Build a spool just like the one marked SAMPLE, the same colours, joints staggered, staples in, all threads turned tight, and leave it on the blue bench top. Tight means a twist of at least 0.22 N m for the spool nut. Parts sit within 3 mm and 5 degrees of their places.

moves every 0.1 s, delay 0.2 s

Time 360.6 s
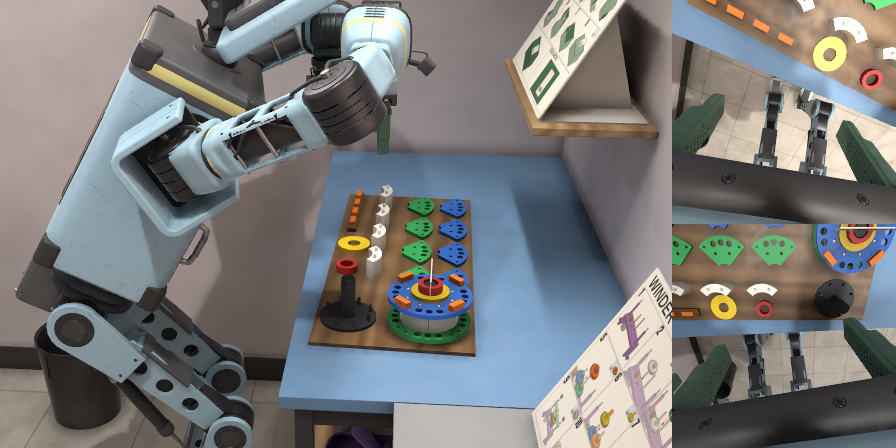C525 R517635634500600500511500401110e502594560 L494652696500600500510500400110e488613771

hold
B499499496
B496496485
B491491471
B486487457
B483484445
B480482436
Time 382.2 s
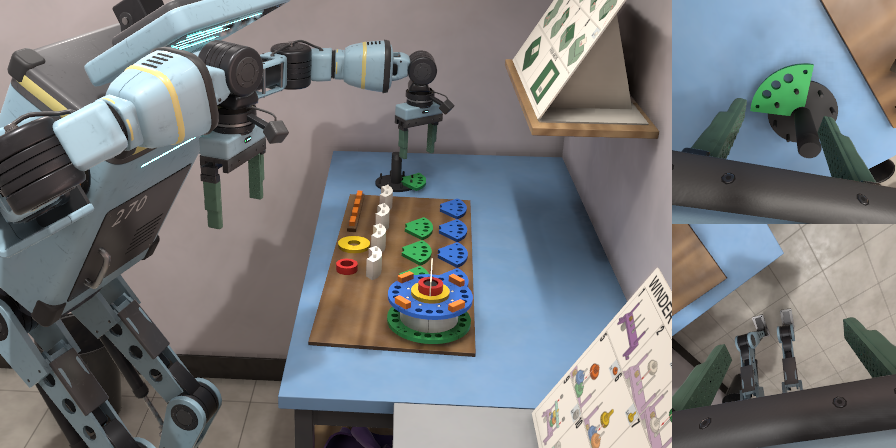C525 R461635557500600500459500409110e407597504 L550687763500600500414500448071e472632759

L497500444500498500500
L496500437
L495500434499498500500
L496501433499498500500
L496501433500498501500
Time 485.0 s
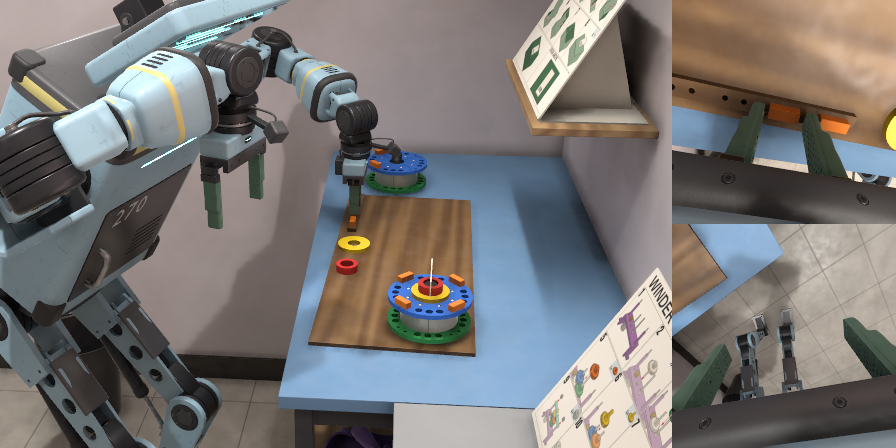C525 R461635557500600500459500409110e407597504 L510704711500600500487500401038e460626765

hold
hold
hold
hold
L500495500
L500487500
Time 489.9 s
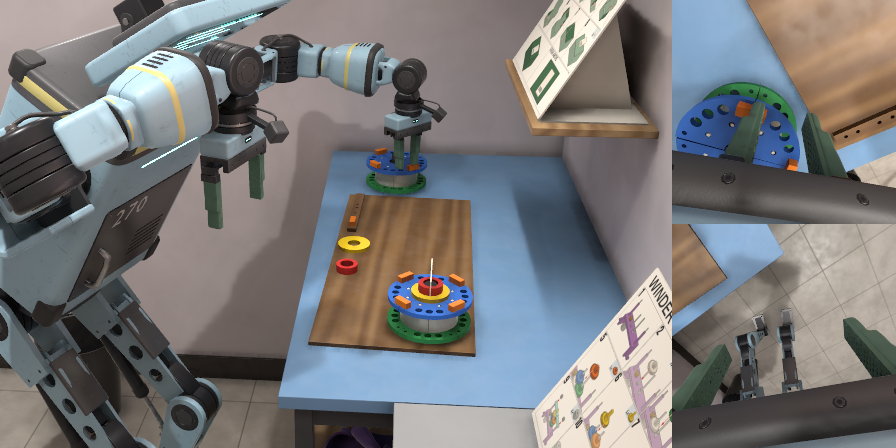C525 R461635557500600500459500409110e407597504 L538689741501600499429500430038e462627764

L461501441500473500500
L460504443500474501500
L464514448500477501500
L470524457500481500500
L480523471499487500500
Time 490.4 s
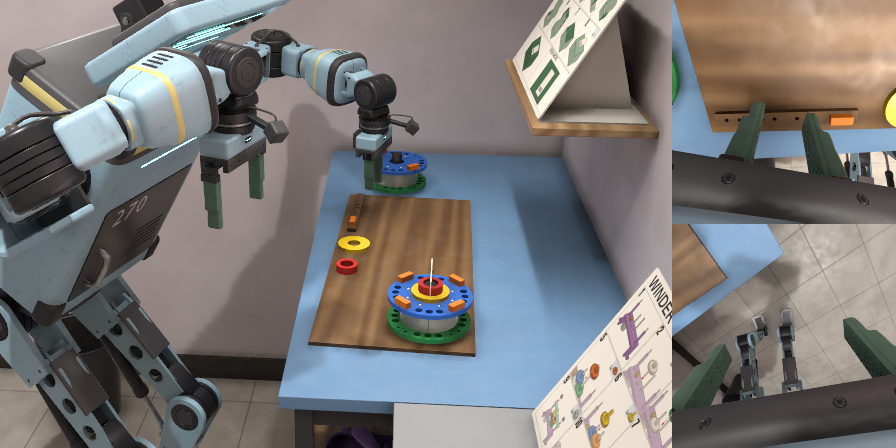C525 R461635557500600500459500409110e407597504 L516691710501600500470500405038e462627764

L489517485499493501500
L496509495
L500502498500499500500
hold
L500500500
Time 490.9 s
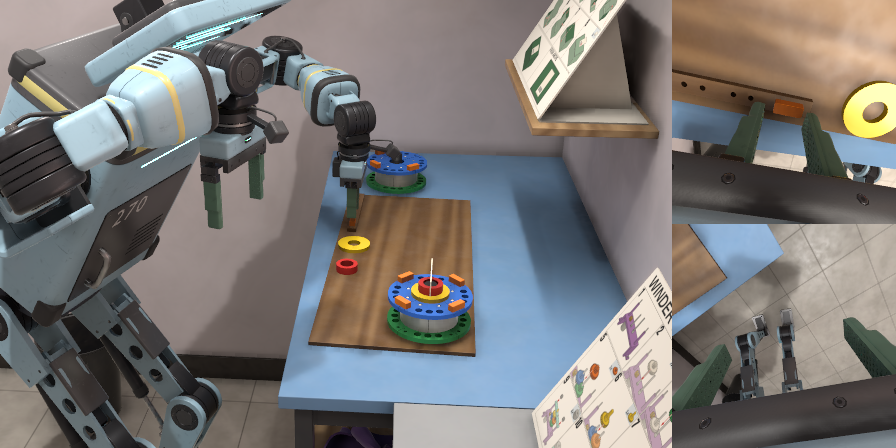C525 R461635557500600500459500409110e407597504 L508700700500600500486500401038e466630763

L500501500
L500504499
L500508498
L500510498500499500500
L500510498
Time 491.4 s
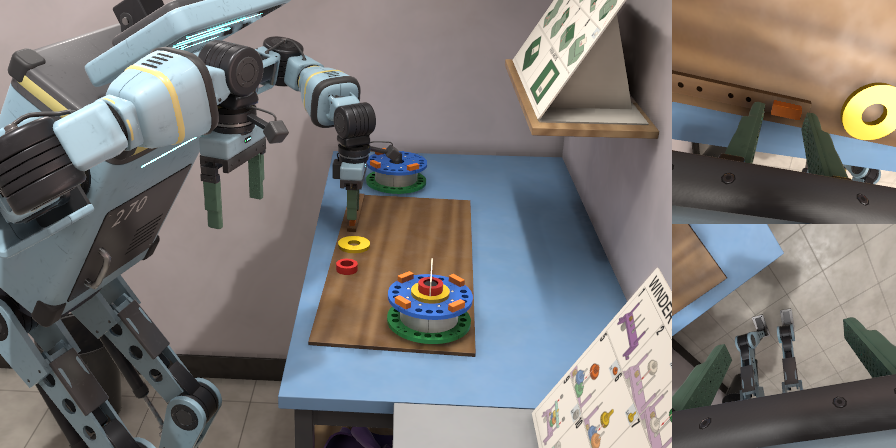C525 R461635557500600500459500409110e407597504 L508701699500600500487500401038e467631762

L500507499
L500503500500500500483
L500501500
hold
hold
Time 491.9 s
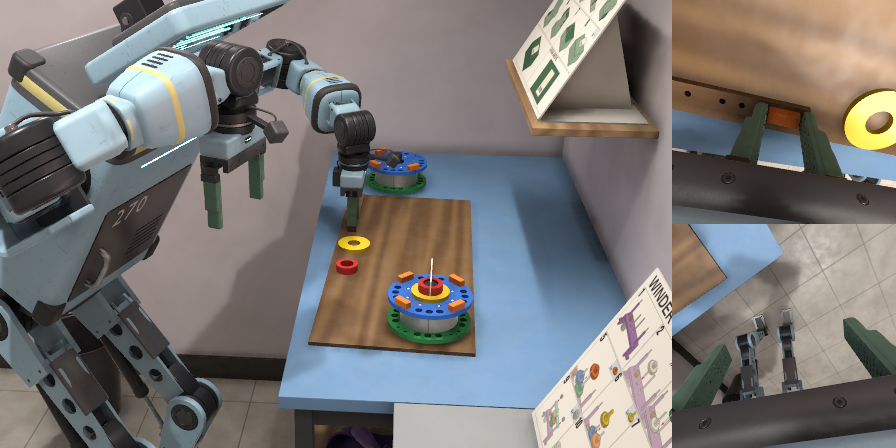C525 R461635557500600500459500409110e407597504 L508704698500600500488500401029e468632762

L500499500
L500495500
L501487501
L502474504500499500500
L505463509500497500500
L513460524500493500500
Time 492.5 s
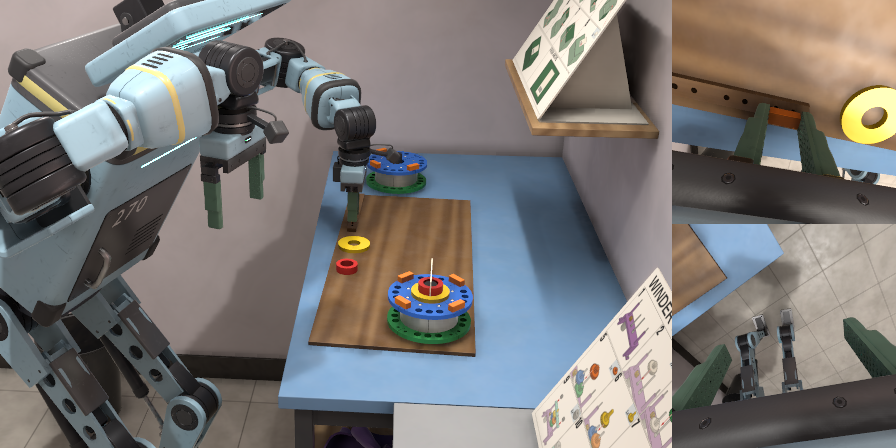C525 R461635557500600500459500409110e407597504 L508700699500600500488500401029e467631762

L522465540500489500500e481489508
L528479552499486500500e483493506
L531492558500484500500
L533498561500482500500
L533500562501482500500
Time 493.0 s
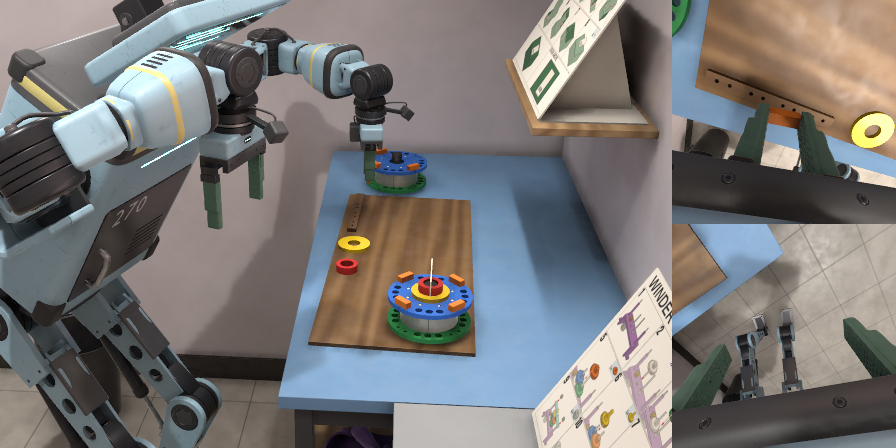C525 R461635557500600500459500409110e407597504 L521684721500600499510499400029e458625766

L533500562501483499500
L533501562501483499500
L532501559501484499500
L531501557501484500500
L529506552501485500500
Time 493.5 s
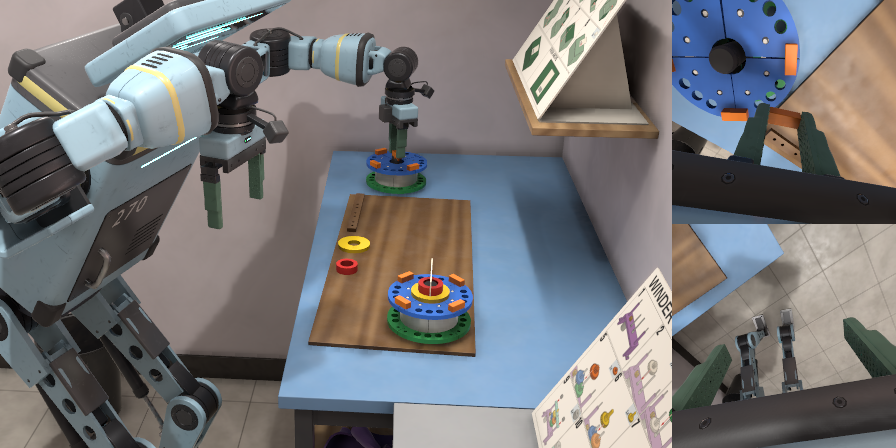C525 R461635557500600500459500409110e407597504 L538683751500600498539498408029e460626765

L526512546501487499500
L518515532501491499500
L510514518502495500500
L504509507502498500500
L502504502
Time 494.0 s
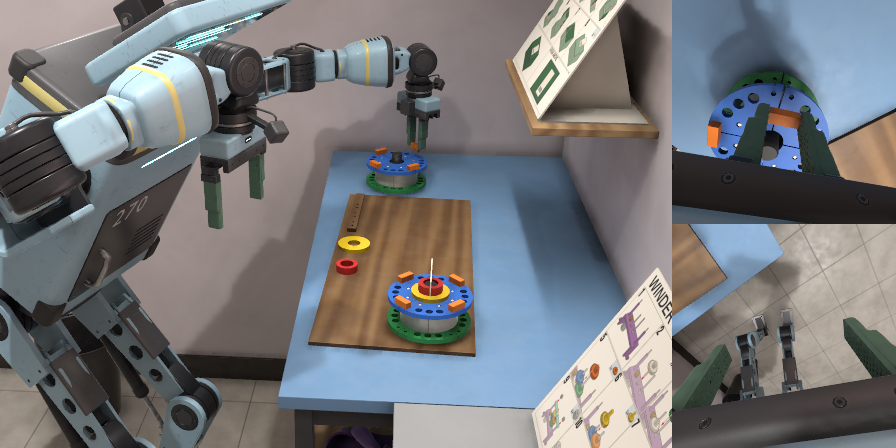C525 R461635557500600500459500409110e407597504 L551689775500600498559498419029e476635757

hold
hold
L501502500
L501503500500501500500
L501504500
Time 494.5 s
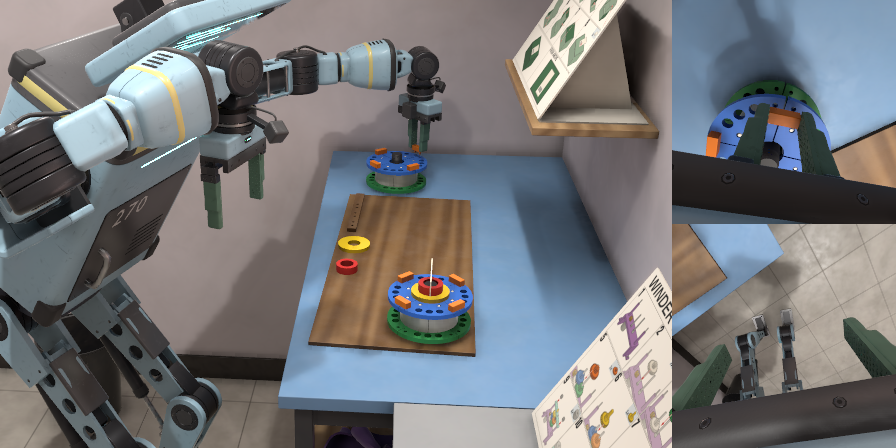C525 R461635557500600500459500409110e407597504 L552690776501600499559499420029e476635757

L500504500500501499500
L500505500
L500505500500501500500
L500505499500502500500
L500504500500503500500
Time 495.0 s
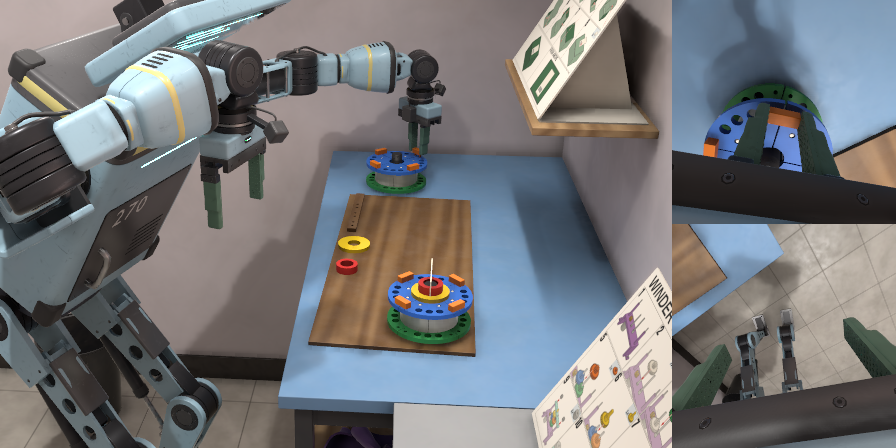C525 R461635557500600500459500409110e407597504 L552692776501600499558498419029e476636757

L500502501
L501501500500501500500
hold
L500501500
hold
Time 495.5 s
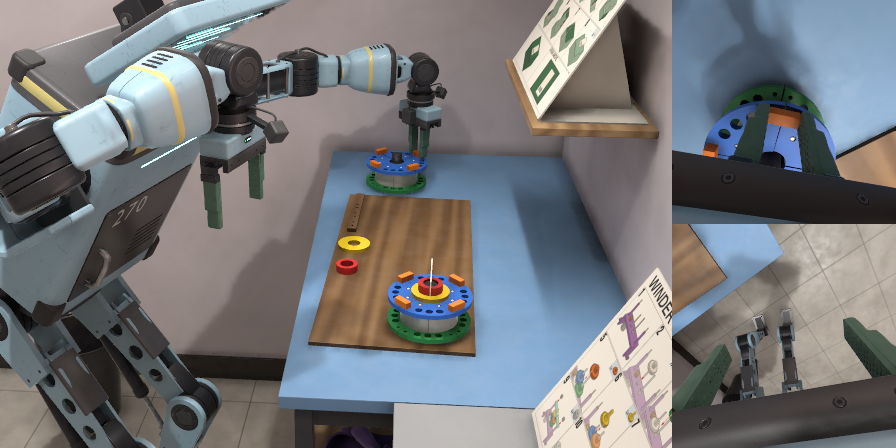C525 R461635557500600500459500409110e407597504 L552693776501600499555499417029e476636756

hold
hold
L500500500500500500510
L500500500500500500506
hold
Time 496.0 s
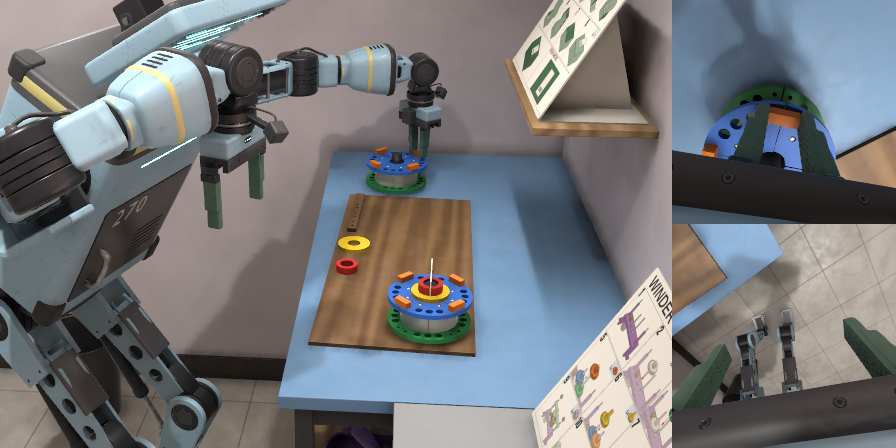C525 R461635557500600500459500409110e407597504 L552693776501600499555498417034e476636757

hold
L500497500
L500493500
L500488500
L500486499
L498489493500500500540
